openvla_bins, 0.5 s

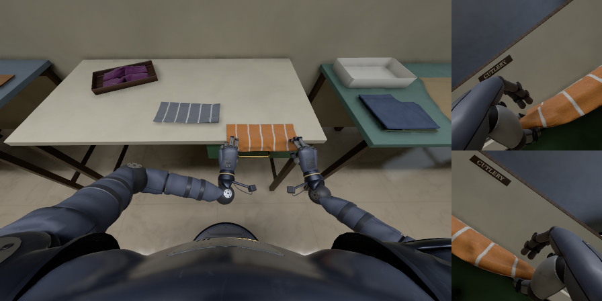R 297 -18 675, -15 -47 87, -7 -87 -49, 40, tips 15 19 124, 23 74 125, 6 74 126, -10 40 63, -22 39 57. L 35 -21 676, 10 -48 87, -5 87 49, 40, tips 15 -19 125, 24 -75 126, 6 -75 125, -10 -40 65, -21 -39 59. Base. Head 0 57. Camera 1403, 0 -54 -84

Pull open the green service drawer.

129 156 110 124 129 127 132 128 125 128 128 132 128 128 132 128 128 128 130 128 128 130 129 157 108 123 128 128 133 128 132 128 128 125 128 128 125 128 128 128 128 128 128 128 128 128 128 128 128
